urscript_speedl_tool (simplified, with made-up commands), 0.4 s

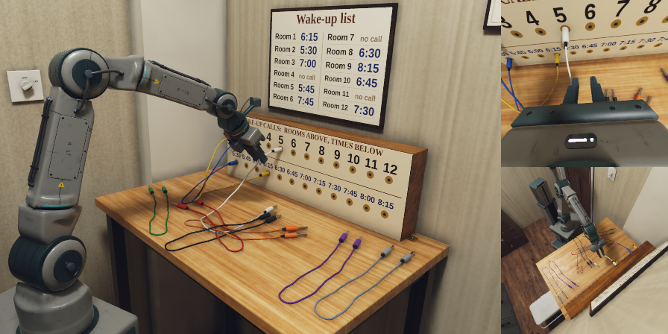R 32 339 1139, 48 77 43, 67 -1 -74, 22. Camera 497, 0 31 95, 100 -2 0

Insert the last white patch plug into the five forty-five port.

speedl(in_tool([-0.128, 0.089, 0.096, -0.03, 0.02, 0.04]), a=5)
rq_move(205)
